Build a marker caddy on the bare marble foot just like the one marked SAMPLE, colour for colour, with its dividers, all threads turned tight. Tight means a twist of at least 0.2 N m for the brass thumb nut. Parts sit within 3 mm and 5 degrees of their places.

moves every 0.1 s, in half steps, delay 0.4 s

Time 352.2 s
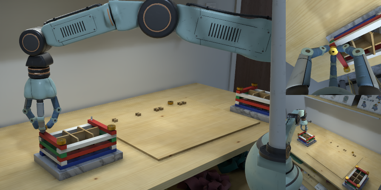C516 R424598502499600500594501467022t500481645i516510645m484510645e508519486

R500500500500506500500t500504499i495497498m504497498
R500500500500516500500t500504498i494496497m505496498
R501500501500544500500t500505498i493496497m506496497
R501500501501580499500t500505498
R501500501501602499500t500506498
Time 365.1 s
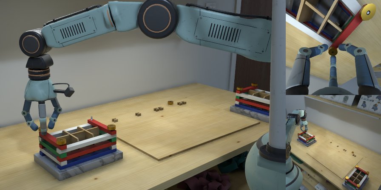C516 R424599502500600500440500420033t500476646i521512646m478512646e508519486

R500500500499382499500
R500500500499382499500
R500500500500390500500
R500500500500432500500
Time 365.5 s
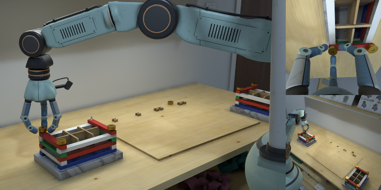C516 R424599502500600500524500403033t500476646i521512646m478512646e508519486

hold
R500500500500496500500
hold
hold
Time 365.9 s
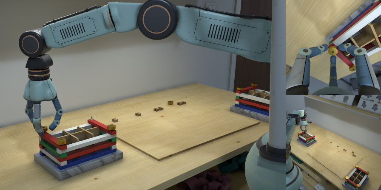C516 R424599502500600500592500462033t500476646i521512646m478512646e508519486

Rt500504500i496498500m504498500
R500500500500504500500m508496500
R499500501500506500500i496498500m505497500
R499502501500514500500t500504500i496498500m504498500
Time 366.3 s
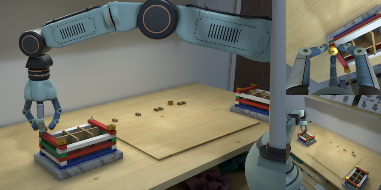C516 R425599502500600500594500466033t500476646i521512646m478512646e508519486

R500502500499528501500t500499500i498499500m501500500
R500500500499564501500t500502499i496498498m504498498
R500500500500600500500t500505498i492496496m508495496
R500500500500616500500t500507497i491495495
